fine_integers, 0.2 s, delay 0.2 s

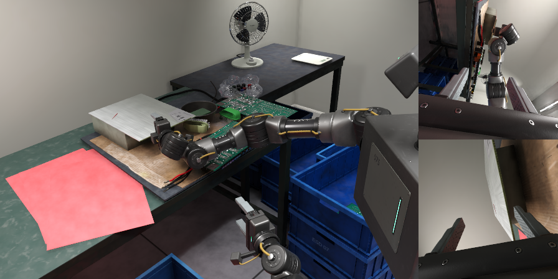R 758 -554 130, 43 -90 -9, -6 8 -100, 91. L 464 -122 66, 42 -91 0, 0 0 100, 70. Camera 497 721 772, 4 -87 -48, -100 -2 -6
75763,-55367,12956,-4990,20749,-18967,9089,46436,-12188,6559,15399,3352,3374,7048

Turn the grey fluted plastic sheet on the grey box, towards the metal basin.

75770,-55539,12696,-4568,20746,-19037,9089,46379,-12200,6596,15400,3342,3372,7048
